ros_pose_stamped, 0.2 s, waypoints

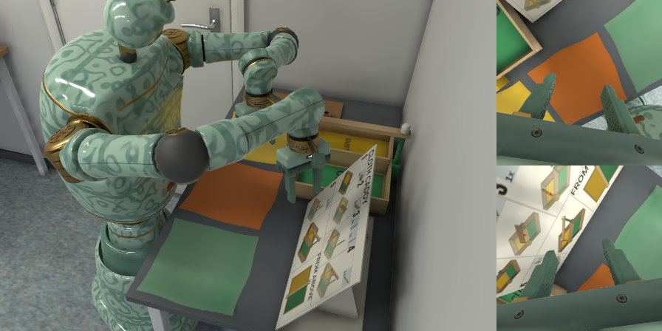R 551 -92 250, 13 -13 -98, -70 -72 0, 58. L 405 49 250, 6 -6 -100, -69 -72 0, 58. Base. Camera 649 -820 971, -23 71 -66, 95 30 0
right_pose: {position: {x: 0.5515, y: -0.0917, z: 0.2496}, orientation: {x: 0.923, y: -0.374, z: 0.085, w: 0.036}}
right_gripper: {position: 0.0577}
left_pose: {position: {x: 0.4046, y: 0.0491, z: 0.2496}, orientation: {x: 0.927, y: -0.372, z: 0.040, w: 0.014}}
left_gripper: {position: 0.0583}
base: {forward: 0.0000, left: 0.0000, turn_left: 0.000}

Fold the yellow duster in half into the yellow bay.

right_pose: {position: {x: 0.5510, y: -0.0909, z: 0.2492}, orientation: {x: 0.923, y: -0.373, z: 0.083, w: 0.034}}
left_pose: {position: {x: 0.4041, y: 0.0503, z: 0.2496}, orientation: {x: 0.927, y: -0.371, z: 0.044, w: 0.017}}
left_gripper: {position: 0.0577}
base: {forward: -0.0250, left: 0.0175, turn_left: 0.199}
